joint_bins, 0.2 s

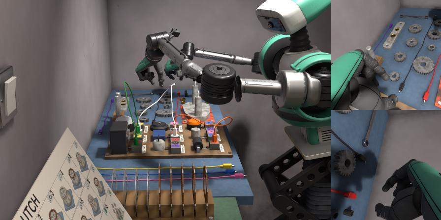R joints 5 74 16 98 25 -80 12, 459 -666 76, -26 -62 -74, 92 -40 1, 13, tips 14 27 124, 15 66 126, 6 44 74, -10 40 66, -22 39 60. L joints 104 6 -75 69 93 -63 25, 541 -181 175, -27 -27 -93, -71 70 0, 16, tips 15 -25 124, 15 -69 125, 6 -43 74, -10 -40 66, -21 -39 59. Torso joints 190. Base. Camera 495 1531 591, 1 -96 -29, -100 0 -2

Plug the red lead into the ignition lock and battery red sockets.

127 126 127 128 126 130 129 34 128 128 128 128 128 128 128 128 128 128 128 128 128 128 128 126 130 127 131 126 130 129 44 128 128 128 128 128 128 128 128 128 128 128 128 128 128 128 128 128 128 128
